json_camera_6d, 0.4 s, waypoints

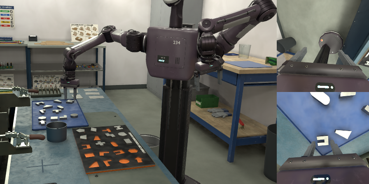R -438 36 2054, -5 96 26, -98 -10 19, 52. L 333 -34 1510, 12 88 45, -92 27 -28, 110. Base. Camera 621, 4 -97 -26
{"right": {"position": [-0.438, 0.036, 2.054], "rotation": [-0.208, 0.245, -0.947, -0.977, -0.098, 0.190], "gripper": 0.052}, "left": {"position": [0.333, -0.034, 1.510], "rotation": [0.368, 0.380, -0.849, -0.922, 0.271, -0.278], "gripper": 0.110}, "base": [0.000, 0.000, 0.000]}

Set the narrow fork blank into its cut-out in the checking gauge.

{"right": {"position": [-0.438, 0.051, 2.057], "rotation": [-0.208, 0.245, -0.947, -0.977, -0.097, 0.190], "gripper": 0.012}, "left": {"position": [0.333, -0.034, 1.510], "rotation": [0.355, 0.376, -0.856, -0.927, 0.260, -0.270], "gripper": 0.110}, "base": [0.000, 0.000, 0.000]}
